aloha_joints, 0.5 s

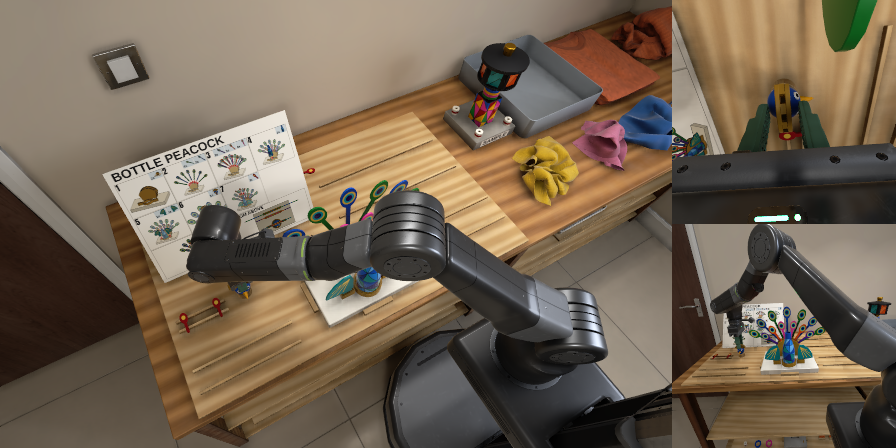R joints -55 59 48 0 72 145, 502 513 79, 0 0 -100, -100 0 0, 30. Torso joints 377. Base. Camera 62 513 944, 46 -27 -85, -48 -88 2
[-0.953, 1.032, 0.843, 0.005, 1.263, 2.522, 0.27, 0.377, 0.000, 0.000, 0.000]

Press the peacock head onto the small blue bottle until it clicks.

[-0.955, 1.029, 0.847, 0.005, 1.263, 2.523, 0.00, 0.377, 0.000, 0.000, 0.000]
